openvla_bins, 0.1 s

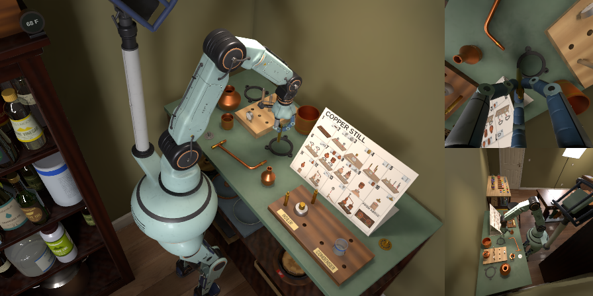R 239 -82 1570, 0 65 76, 61 -60 52, 8, tips 0 -10 146, 11 6 146, -11 7 146. Base. Camera 2157, 0 -66 -75

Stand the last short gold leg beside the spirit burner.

132 141 114 128 129 129 0 128 128 128 128 128 128 128 128 128 128 128 128
